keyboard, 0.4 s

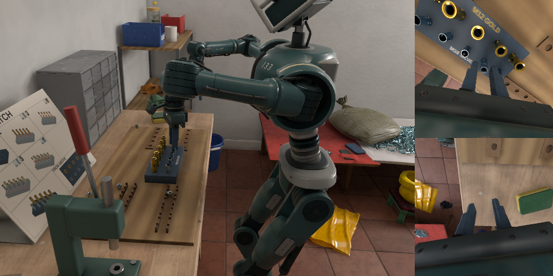R -39 464 1408, 0 100 0, -98 0 -20, 32. L -104 513 1052, -1 100 -5, -35 4 93, 23. Base. Camera 598, 1 42 91, 100 -3 0

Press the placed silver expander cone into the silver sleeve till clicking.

L> r10 i2 l1 x23
